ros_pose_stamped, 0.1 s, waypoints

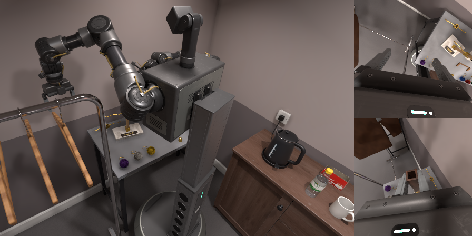R 514 -40 379, 34 76 -56, 91 -41 0, 24. L 535 338 411, 0 0 -100, 0 -100 0, 110. Base. Camera -407 685 1038, 45 -66 -60, -77 -63 10
right_pose: {position: {x: 0.5135, y: -0.0396, z: 0.3789}, orientation: {x: -0.742, y: -0.479, z: -0.393, w: 0.257}}
right_gripper: {position: 0.0244}
left_pose: {position: {x: 0.5355, y: 0.3376, z: 0.4112}, orientation: {x: -1.000, y: 0.000, z: 0.000, w: 0.000}}
left_gripper: {position: 0.1100}
base: {forward: 0.0000, left: 0.0000, turn_left: 0.000}

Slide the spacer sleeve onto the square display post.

right_pose: {position: {x: 0.5135, y: -0.0396, z: 0.3389}, orientation: {x: -0.742, y: -0.478, z: -0.394, w: 0.257}}
right_gripper: {position: 0.0000}
left_pose: {position: {x: 0.5362, y: 0.3381, z: 0.4107}, orientation: {x: -1.000, y: 0.000, z: 0.000, w: 0.000}}
